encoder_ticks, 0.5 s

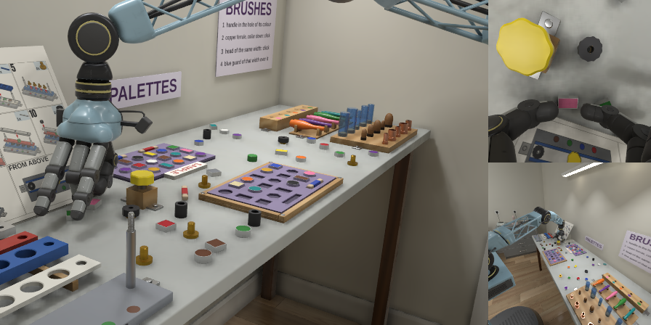R joints -11 69 20 47 -17 65 -67, 924 312 16, -1 6 -100, -5 100 6, 29, tips 0 -27 158, 30 125 157, 0 25 160, -30 124 157. Torso joints 450. Camera 489 1177 375, 18 -94 -29, -98 -21 6
1918,2837,2271,2585,1860,2785,1285,29,0,-27,158,30,125,157,0,25,160,-30,124,157,450

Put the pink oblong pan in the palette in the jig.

1918,2843,2269,2586,1859,2777,1285,27,0,-25,158,30,125,157,0,23,160,-30,124,158,450
